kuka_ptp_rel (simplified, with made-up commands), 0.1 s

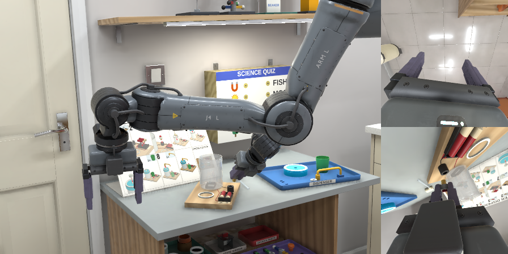R joints 38 36 -105 79 24 -69 -50, 469 -291 83, 63 -43 -64, 72 64 27, 19. L joints 20 2 20 83 23 -98 86, 526 394 229, 11 -12 -99, -78 -63 -1, 94. Torso joints 644. Base. Camera -10 1195 570, 39 -90 -20, -92 -39 -4

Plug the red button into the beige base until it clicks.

R: PTP_REL {A1 1.35, A2 -2.66, A3 -3.09, A4 -2.77, A5 -1.43, A6 -2.64, A7 -2.99}
R: GRIP(0.0)
L: PTP_REL {A1 -0.05, A2 -0.03, A3 -0.01, A4 0.04, A5 0.01, A6 0.00, A7 0.01}
